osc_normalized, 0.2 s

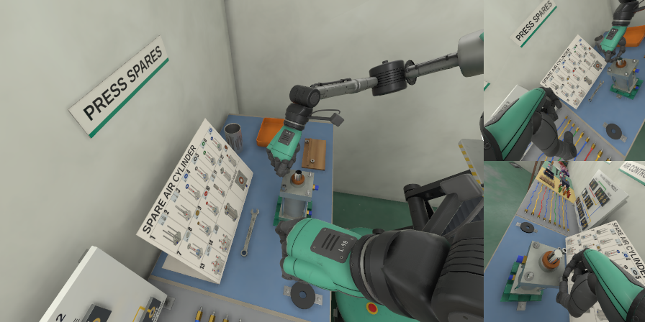R 513 6 183, -1 1 -100, 39 92 0, 2, tips 17 34 106, 18 58 107, 6 44 69, -9 40 61, -21 40 55. L 439 322 362, 1 0 -100, -91 42 -1, 32, tips 16 -15 108, 16 -79 108, 6 -43 74, -10 -40 66, -21 -39 59. Base. Camera 475 452 729, 25 -63 -74, -96 -26 -10

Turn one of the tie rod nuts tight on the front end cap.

[0.001, -0.008, 0.000, -0.007, 0.001, -0.552, 1.00, 0.000, 0.000, 0.000, 0.000, 0.000, 0.000, 0.001, 0.000, -0.018, -0.006, 0.000, -0.017, -0.001, 0.001, -0.007, 0.000, 0.000, 0.000, 0.000, 0.000, 0.000, 0.34, 0.000, 0.000, 0.000, 0.000, 0.000, 0.000, 0.000, 0.000, 0.000, 0.000, 0.000, 0.000, 0.000, 0.000, 0.000, 0.000, 0.000, 0.000]
